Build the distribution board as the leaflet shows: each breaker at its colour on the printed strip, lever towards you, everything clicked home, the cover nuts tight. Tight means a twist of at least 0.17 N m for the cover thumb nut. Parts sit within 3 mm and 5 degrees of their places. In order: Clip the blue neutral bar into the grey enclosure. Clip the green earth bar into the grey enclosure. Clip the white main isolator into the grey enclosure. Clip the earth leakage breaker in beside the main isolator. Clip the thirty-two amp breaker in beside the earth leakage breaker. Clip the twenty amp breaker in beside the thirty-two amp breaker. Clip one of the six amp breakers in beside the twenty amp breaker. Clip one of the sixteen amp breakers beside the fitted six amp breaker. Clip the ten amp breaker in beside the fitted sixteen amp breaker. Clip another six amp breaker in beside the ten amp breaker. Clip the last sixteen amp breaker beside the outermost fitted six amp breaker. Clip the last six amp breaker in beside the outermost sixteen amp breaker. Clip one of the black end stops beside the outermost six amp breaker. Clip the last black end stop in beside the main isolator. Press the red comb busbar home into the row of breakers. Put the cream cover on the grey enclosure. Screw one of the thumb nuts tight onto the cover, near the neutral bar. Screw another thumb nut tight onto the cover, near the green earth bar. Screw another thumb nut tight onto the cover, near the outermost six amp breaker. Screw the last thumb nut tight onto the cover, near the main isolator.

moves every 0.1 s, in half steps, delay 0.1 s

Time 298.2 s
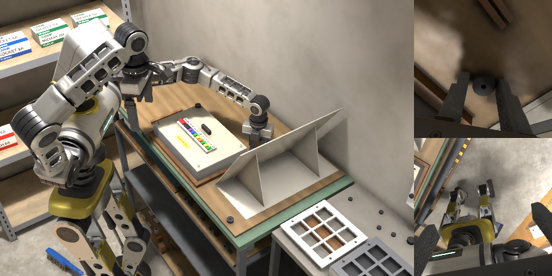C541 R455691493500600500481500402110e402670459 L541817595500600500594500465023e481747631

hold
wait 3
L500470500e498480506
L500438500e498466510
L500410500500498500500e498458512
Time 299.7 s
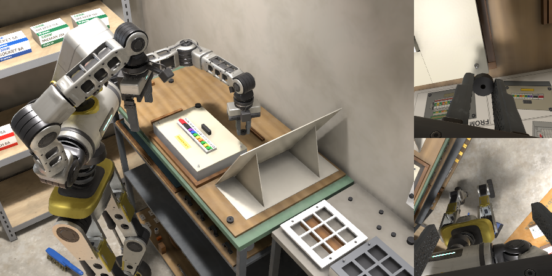C541 R455691493500600500481500402110e402670459 L526788585501600501598499518023e478732638

Le502506498
hold
hold
L500522498
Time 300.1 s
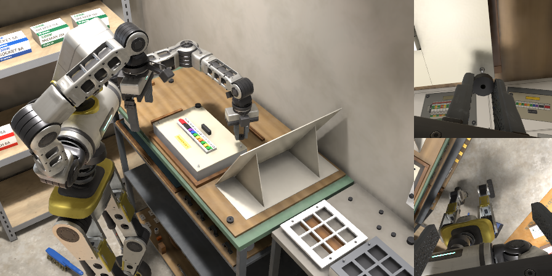C541 R455691493500600500481500402110e402670459 L525791584500600500597500523023e477734639

L500544498
L500542498
L500526498500500500500
L500512500
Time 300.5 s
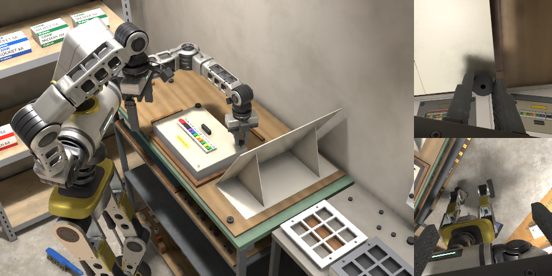C541 R455691493500600500481500402110e402670459 L525798584500600500597500523023e478737638

L500504500
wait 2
L500504500
L500508500
hold
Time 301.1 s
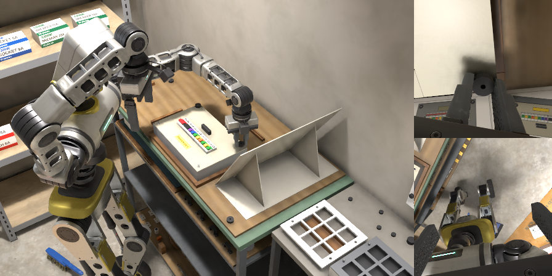C541 R455691493500600500481500402110e402670459 L525800584500600500597500523023e478737638

L500504500500506500500
L500504500500532500500
L500504500500562500500
L500504500500590500500
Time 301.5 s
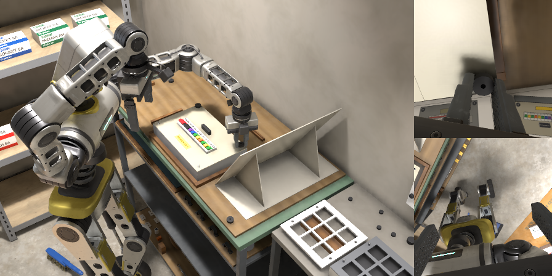C541 R455691493500600500481500402110e402670459 L525800584500600500599500513022e478738638

L500504500500608500500e502496498
L500502500500618500500
L500502500500620500500
L500502500500618500500
